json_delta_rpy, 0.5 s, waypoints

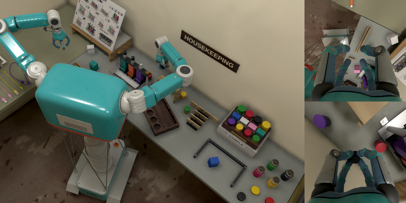R 522 -297 132, 1 -10 -100, 37 92 -9, 15, tips 0 -14 121, 13 0 122, 0 15 122, -15 0 122. L 367 321 271, 0 -1 -100, 74 67 0, 35, tips 0 24 123, 24 0 123, 0 -24 123, -24 0 123. Base. Camera -698 -532 1545, 54 13 -83, 29 -96 4

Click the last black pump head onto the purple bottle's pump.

{"right": {"position": {"x": -25.3, "y": 53.8, "z": 59.9}, "rotation": {"roll": 3.5, "pitch": -0.6, "yaw": -55.4}, "grip": 0.00, "thumb": {"thumb_x": 0.0, "thumb_y": 26.3, "thumb_z": -20.3}, "index": {"index_x": -38.3, "index_y": 0.0, "index_z": -35.4}, "middle": {"middle_x": 0.0, "middle_y": -38.1, "middle_z": -34.0}, "ring": {"ring_x": 39.8, "ring_y": 0.0, "ring_z": -36.7}}, "left": {"position": {"x": 0.0, "y": -0.3, "z": 0.1}, "thumb": {"thumb_x": 0.0, "thumb_y": 0.2, "thumb_z": 0.1}, "index": {"index_x": 0.1, "index_y": 0.0, "index_z": 0.0}, "middle": {"middle_x": 0.0, "middle_y": -0.6, "middle_z": -0.1}, "ring": {"ring_x": -0.1, "ring_y": 0.0, "ring_z": 0.0}}}
